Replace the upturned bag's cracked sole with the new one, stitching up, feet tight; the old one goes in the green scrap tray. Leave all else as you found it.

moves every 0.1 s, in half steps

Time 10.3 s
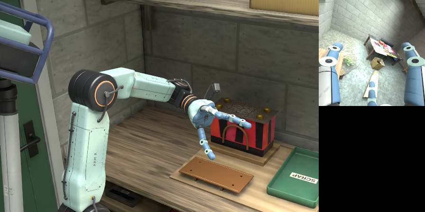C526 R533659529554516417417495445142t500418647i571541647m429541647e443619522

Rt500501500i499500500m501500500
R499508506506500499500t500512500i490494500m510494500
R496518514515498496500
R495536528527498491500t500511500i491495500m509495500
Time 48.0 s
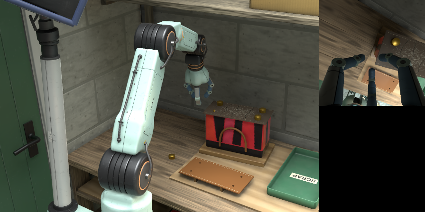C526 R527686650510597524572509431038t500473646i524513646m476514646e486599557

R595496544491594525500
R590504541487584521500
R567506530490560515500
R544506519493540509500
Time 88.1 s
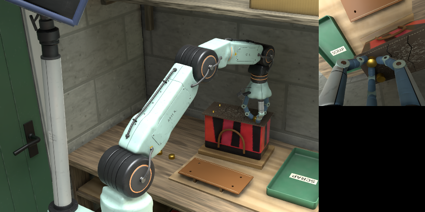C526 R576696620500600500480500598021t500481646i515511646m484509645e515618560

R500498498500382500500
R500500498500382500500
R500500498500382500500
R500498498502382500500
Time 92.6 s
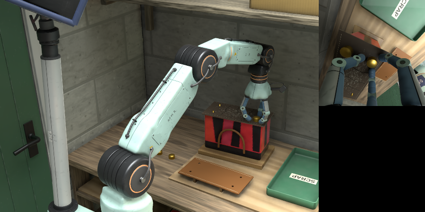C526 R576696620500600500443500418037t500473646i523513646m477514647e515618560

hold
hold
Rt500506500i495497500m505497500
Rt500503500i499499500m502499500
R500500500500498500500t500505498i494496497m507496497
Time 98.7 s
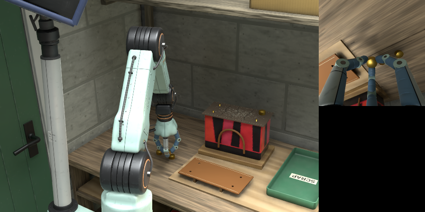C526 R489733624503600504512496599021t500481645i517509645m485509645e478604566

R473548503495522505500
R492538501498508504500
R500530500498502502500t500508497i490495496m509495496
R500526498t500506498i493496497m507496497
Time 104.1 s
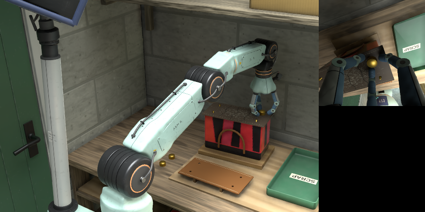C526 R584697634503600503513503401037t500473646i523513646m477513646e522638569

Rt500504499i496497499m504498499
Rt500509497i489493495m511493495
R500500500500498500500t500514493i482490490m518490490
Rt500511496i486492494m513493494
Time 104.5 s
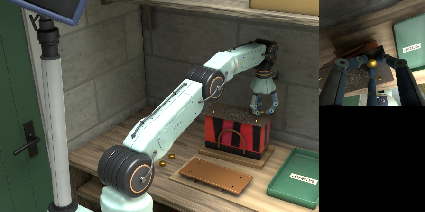C526 R584697634503600503514502401022t500481645i517509645m484509645e522638569

R500498502500496500500t500509497i488493495
R500498502500490500500i488493495m511494495
R500500500500482500500
R500500500500470498500i488492494
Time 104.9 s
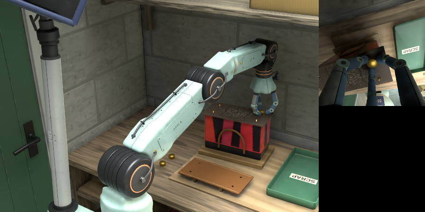C526 R584697634503600503521502402021t500482645i516510646m483509645e522639569

R500500500500460498500
R500500500498448498500t500509496i488491493m514495494
R500500500498436498500t500511496i487489492m517495493
R500500500498444498500t500508497i489491494m514497495
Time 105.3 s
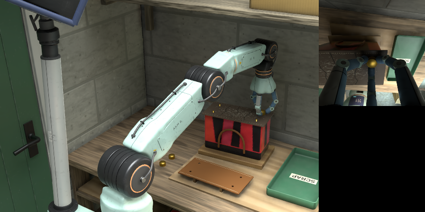C526 R584697634503600503556501417021t500482645i516510646m483508645e522638569

R500500500500470500500
R500500500500492500500
hold
hold
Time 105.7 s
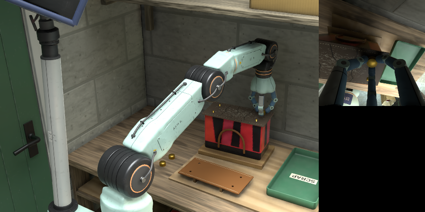C526 R584697634503600503567500425021t500481646i517509646m484509646e522638569

R500502500500472500500
R500502500498440498500
R500500502498412496500
R500500502497394496500
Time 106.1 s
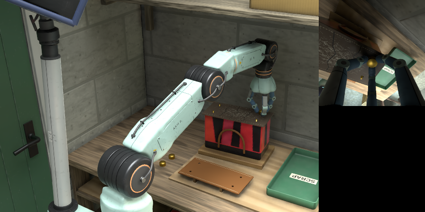C526 R584697634503600503586499448021t500481646i517509646m484509646e522638569

R500500500497386496500
R500500500496384498500t500510495i486491492m514494492
R500500500496384498500t500511495i484490491m516493491
R500502500498384496500t500512495m517492491
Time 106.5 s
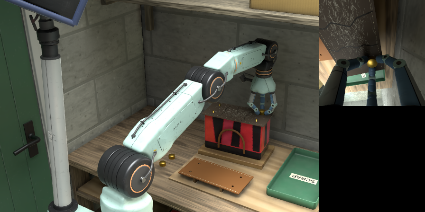C526 R584697634503600503592496540021t500482645i517509646m484510646e522639569

R500500500498384496500i483490490
R500500500497384496500t500511495
R500500502497384496500
R500500502497382496500
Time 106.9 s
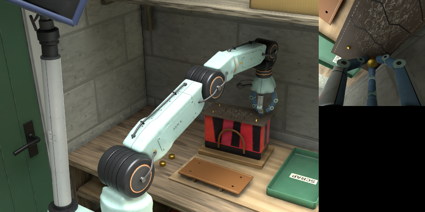C526 R584696634503600503528496596021t500482646i516510646m484510646e522638569

R500500500497384496500
R500500500497382496500
R500500500497384496500
R500500500496384498500
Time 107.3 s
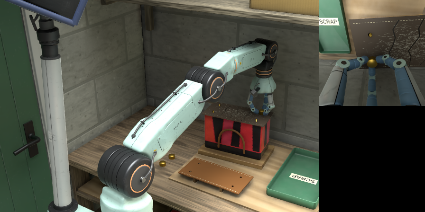C526 R584697634503600503445499583021t500482646i516510646m484509646e522639569

R500500500498384498500
R500500500498384496500
R498500500498386496500
R500500500497384496500
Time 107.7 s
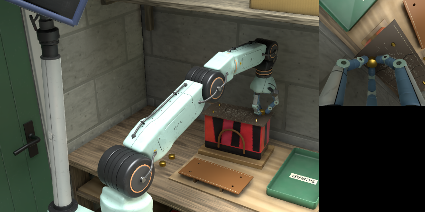C526 R584697634503600503401502512021t500482646i516509645m484509646e522639569

R500500500497384496500i485490492m518494491
R500500500498390496500
R500500500498430498500
R500500498500476498500
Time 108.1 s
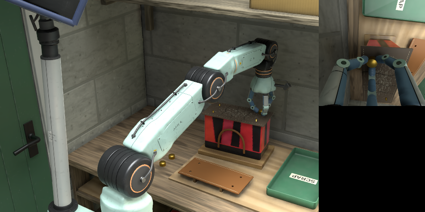C526 R584696634503600503418504444021t500482646i516509645m484509646e522639569

R500500498500496500500
hold
hold
R500496498500502500500t500509496i488493494m513495494
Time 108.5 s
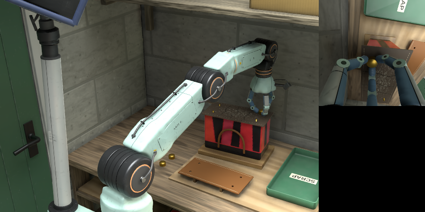C526 R584696634503600503419504442021t500481646i516509646m485510646e522639569

R500492498500508500500t500503499i496497498m505498498
R502490500500526500500t500499500i501500500m499501500
R502488500502550500500t500497500i503502500m497502500
R500490500504580502500t500495500i504503500m496502500
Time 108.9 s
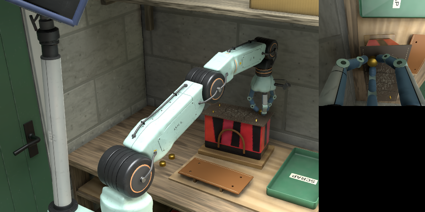C526 R584695634503600503411504454024t500481646i518509646m483511646e522639569

R500496500503604504500t500493500i505504500m494502500
R500502500502614504500
R500502500502616504500t500497500
R500500500503618504500
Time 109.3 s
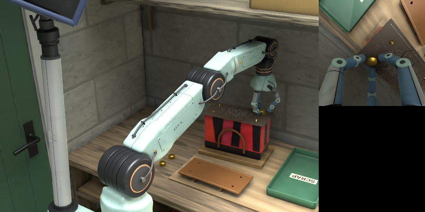C526 R584694634503600503404502528036t500474646i523513646m478513646e522640570

R500500500503618504500
R500500500503616504500
R500500500502616504500m499500500
R500500500502616504500
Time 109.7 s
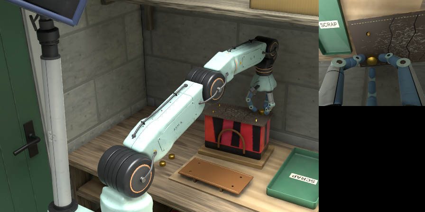C526 R584694634503600503460498592037t500473646i523513646m477514646e522640569

R500502500503618504500
R500500500503618504500
R500500500503618504500
R500500500503618504500
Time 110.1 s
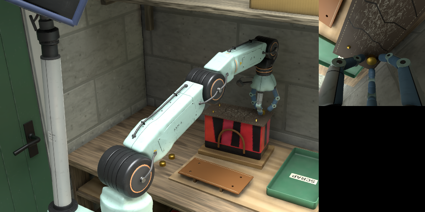C526 R584694634503600503554496584038t500473646i523513646m476514646e522640569

R500500500502616504500
R500500500502616504500
R500502500504616502500
R500500500504618502500
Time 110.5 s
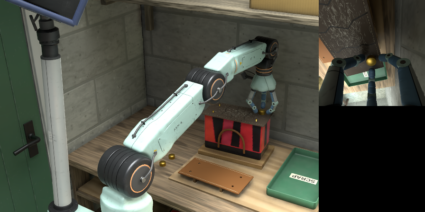C526 R584695634503600503599496513038t500473646i523513646m476514646e522639569

R498498500503618504500
R500500500503618504500
R502500500503618504500
R500500500502618504500
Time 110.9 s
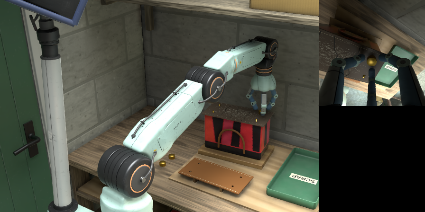C526 R584695634503600504573500431038t500473646i523513646m476514646e522639569

R500500500502616504500
R500500500504616502500
R500500500504616502500
R500504500503616504500
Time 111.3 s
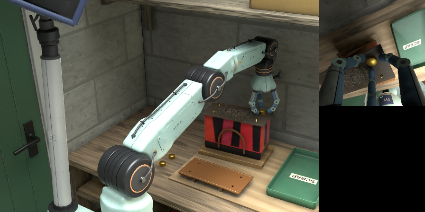C526 R584695634503600503505503400038t500473646i523513646m476514646e522639569

R500512500502608504500
R500510500502568502500
R500504500500524500500
R500500500500504500500
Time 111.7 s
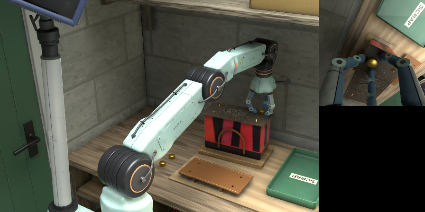C526 R584696634503600503445505417038t500473646i523513646m476514646e522639569

hold
Rt500505500i496498500m504498500
Rt500511500i490495500m509495500
R500500500500498500500i490495500m509495500
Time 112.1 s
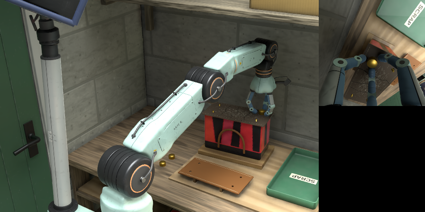C526 R584696634503600503445504417031t500478646i521512646m479512646e522639569

R500500500500496500500t500502500i496498499m504498499
R500500500500494500500t500505497i492495496m508495496
R500500500500482500500t500510494i487492492m513492492
R500500500498464498500m514492493
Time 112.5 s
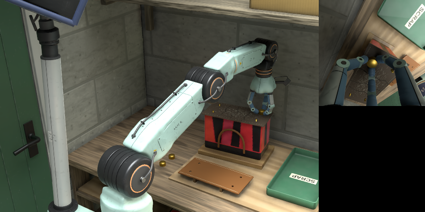C526 R584696634503600503451504413022t500482646i516510646m483509646e522639569

R500498500498430498500
R500498500498398498500m514494493
R500498500498384496500i488491493
R500498500497384496500
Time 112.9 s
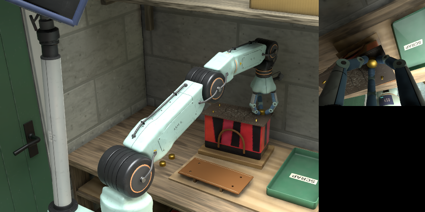C526 R584696634503600503505503400021t500482645i516510646m483509646e522639569

R500498500497382496500
R502498500498380496500
R502498498498380496500
R502498500497382496500
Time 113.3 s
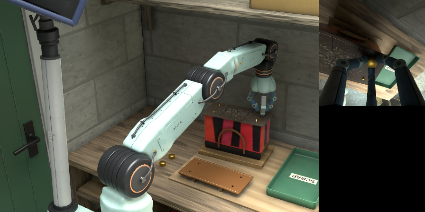C526 R584696634503600504586499449021t500481645i516510646m483509646e522639569

R500498500497382496500
R500498500498380496500i489492494m514495494
R502498500498382496500
R502498500497382496500
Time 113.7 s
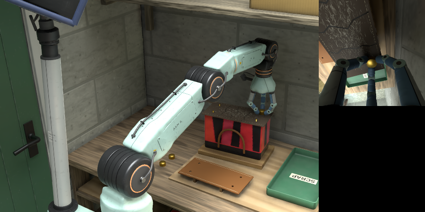C526 R584696634503600504597496524021t500481645i516509646m483509646e522639569

R502500500497380496500
R500500500497382496500
R500498500498380496500
R502498500498382496500
